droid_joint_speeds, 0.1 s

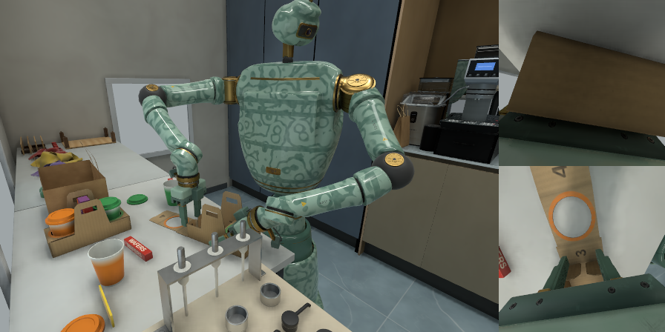R joints 95 32 -122 103 100 -70 3, 429 -160 36, -1 -1 -100, -100 0 1, 51. L joints 60 30 -90 88 116 -34 -53, 433 -23 26, 0 -81 -58, 100 0 0, 107. Torso joints 342. Base. Camera 967 355 456, -83 -46 -32, -49 87 1

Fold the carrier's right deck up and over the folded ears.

[0.08, 0.26, -0.13, 0.05, 0.02, -0.17, -0.15, 0.25, 0.00, 0.00, 0.00, 0.00, 0.00, 0.00, 0.00, 0.03, 0.000, 0.000, 0.000, 0.00]
